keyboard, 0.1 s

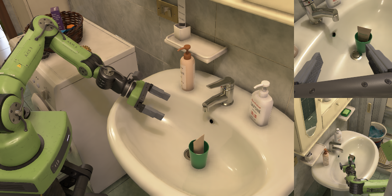R -15 692 775, 85 49 -22, -25 0 -97, 94. Camera 1561, -7 64 76, 99 10 0

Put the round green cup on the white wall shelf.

> d8 f16 s15 e4
